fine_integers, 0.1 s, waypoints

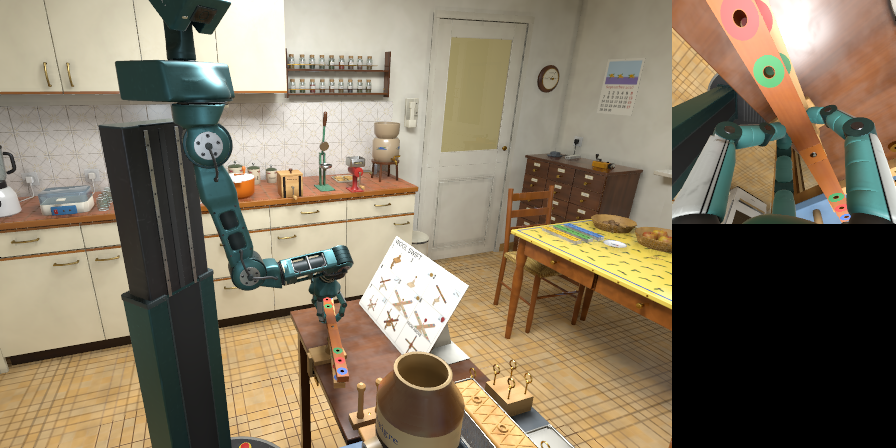R 234 277 884, 0 0 -100, 93 -36 1, 17, tips 0 -7 144, 33 19 153, -5 3 152. Base. Camera 785 -685 1599, -44 83 -34, 88 47 0
23363,27669,88390,25830,17816,54,1694,0,-657,14399,3272,1889,15272,-515,298,15153,0,0,0

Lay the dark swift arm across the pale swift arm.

23367,27668,88785,25649,17693,49,137,0,-236,14164,-317,-205,13481,2109,-1251,12725,8,0,-4
